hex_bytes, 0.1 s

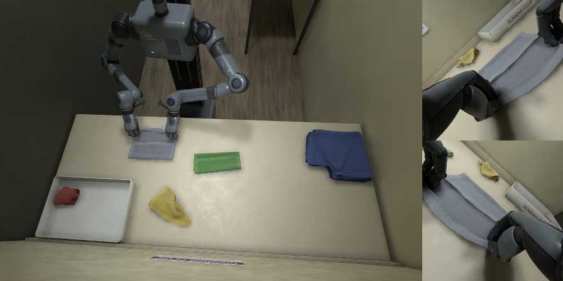R -480 1179 560, 1 100 -1, 3 -1 -100, 0, tips 18 43 119, 25 59 123, 6 60 122, -14 59 121. L -270 1180 543, 0 100 -3, 19 3 98, 0, tips 18 -44 119, 25 -60 123, 6 -59 122, -14 -60 121. Base. Camera 1196, -3 92 39, 100 4 0

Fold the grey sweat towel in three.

8028067FF7F48017FFFFF7FE8137F77F97EE7FC8008008008037EE8017FE7EF800800800800FFF8067EF7FD7FF8127FD800810801800800800800800800
